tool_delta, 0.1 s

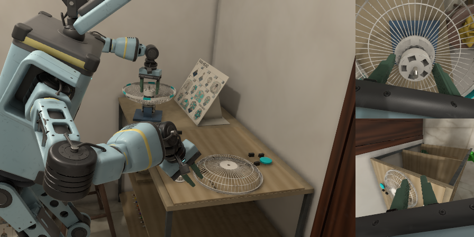R 92 580 964, 53 80 29, -68 60 -42, 23. L -110 606 1871, -1 100 0, -97 -1 24, 74. Base. Camera 754, 3 37 93, 100 -7 0

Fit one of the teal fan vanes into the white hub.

R500500500 L500500476 B500500500
